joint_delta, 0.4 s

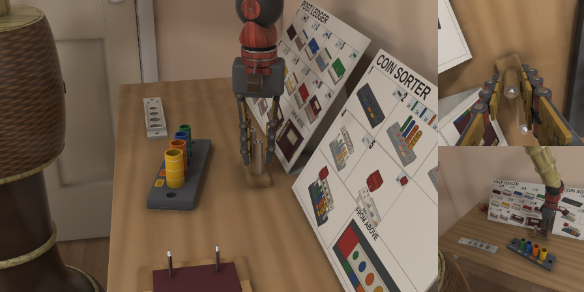R joints 50 46 26 69 0 38 -109, 464 -523 827, 0 1 -100, -85 53 1, 26. Torso joints 292. Base. Camera -9 -1383 1302, 38 82 -43, 90 -43 -3

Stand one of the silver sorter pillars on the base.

R500499503502500491500483 B500500500
